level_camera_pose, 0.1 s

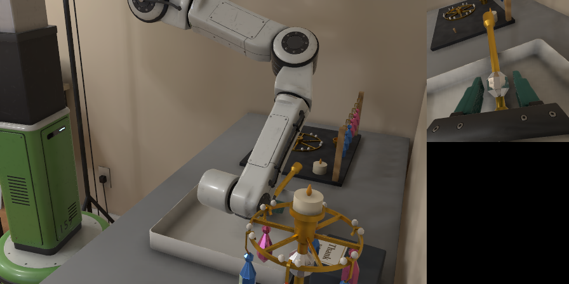R 140 534 894, 54 52 67, 78 0 -63, 54. Base. Camera 1367, 1 39 92, 100 -1 0
R535634473554552567578500437054 B500500500

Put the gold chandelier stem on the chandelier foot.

R535634473554552567578500437048
